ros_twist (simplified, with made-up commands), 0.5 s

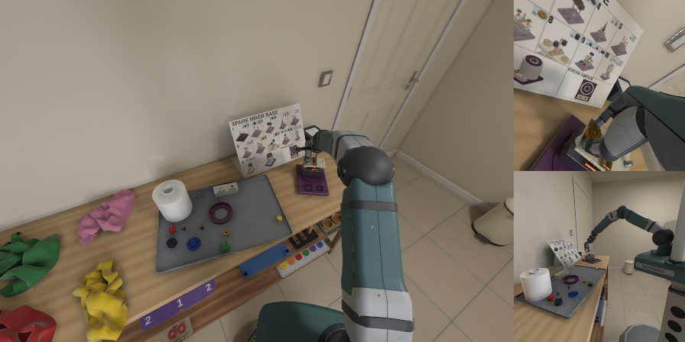R 778 102 129, 2 1 -100, 99 10 2, 13, tips 17 28 124, 15 67 126, 6 44 71. Base. Camera 19 190 780, 69 15 -71, 21 -98 0

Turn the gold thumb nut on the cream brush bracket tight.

twist: {linear: {x: 0.001, y: 0.000, z: -0.001}, angular: {x: 0.00, y: 0.00, z: 0.00}}
gripper: {position: 0.003}
thumb: {thumb_x: -0.036, thumb_y: 0.019, thumb_z: -0.002}
index: {index_x: 0.031, index_y: -0.018, index_z: -0.002}
middle: {middle_x: 0.000, middle_y: 0.000, middle_z: 0.000}
cmd_vel: {linear: {x: 0.000, y: 0.000}, angular: {z: 0.000}}
